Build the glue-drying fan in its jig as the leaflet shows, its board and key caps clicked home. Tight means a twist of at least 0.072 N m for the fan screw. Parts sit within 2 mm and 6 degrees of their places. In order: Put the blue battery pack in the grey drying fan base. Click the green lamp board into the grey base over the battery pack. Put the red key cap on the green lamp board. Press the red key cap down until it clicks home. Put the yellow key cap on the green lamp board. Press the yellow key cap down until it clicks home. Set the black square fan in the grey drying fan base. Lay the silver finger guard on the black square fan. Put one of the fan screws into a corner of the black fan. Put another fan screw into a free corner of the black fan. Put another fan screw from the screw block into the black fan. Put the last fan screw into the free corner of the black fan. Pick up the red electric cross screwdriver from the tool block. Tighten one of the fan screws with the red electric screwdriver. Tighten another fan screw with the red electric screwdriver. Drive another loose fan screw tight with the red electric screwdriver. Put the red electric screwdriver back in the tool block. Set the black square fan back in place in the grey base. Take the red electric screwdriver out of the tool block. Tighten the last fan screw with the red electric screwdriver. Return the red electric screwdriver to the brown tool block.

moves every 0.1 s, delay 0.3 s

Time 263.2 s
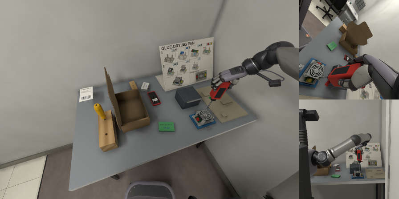C549 R583591343502599513400501507036t512513604i518562605m504562605r490562602e597544266 E502550

hold
R499499500500500500500
hold
Rt509531491i499489497m499492498r500495499
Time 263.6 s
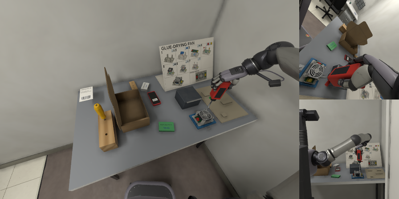C549 R583591343502599513400501507036t512513604i518561605m504562605r490562602e597544266 E502550

Rt512532491i499490498
Rt514532491
hold
R499499500
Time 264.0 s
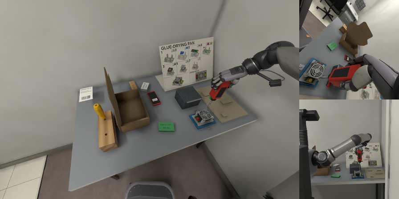C549 R583591343501599513400501506036t506512604i518559605m504562605r491564602e597543266 E502550

R499498500t510531491i499487497
R499497500500496500500
R499498500500488500500
R500498499500481500500t505530492i500485496
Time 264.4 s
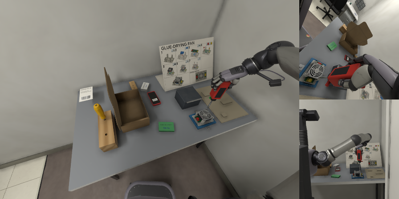C549 R583591343502599513400501506037t513513604i518562605m503562605r490563602e597543266 E502550

R500498499500477500500
R500498499500480500500t500528492i500483496r500496499
hold
Rt497527492i500481496
